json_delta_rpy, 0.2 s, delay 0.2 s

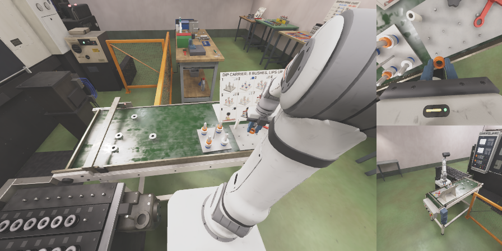R 365 -214 122, -1 -1 -100, -31 -95 1, 26. Base. Head -6 48. Camera 2 142 597, 66 -7 -74, -10 -100 0

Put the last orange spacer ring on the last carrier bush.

{"arm": {"position": {"x": 0.4, "y": 42.1, "z": 5.9}, "rotation": {"roll": 0.0, "pitch": 0.0, "yaw": 0.5}, "grip": 0.00}}
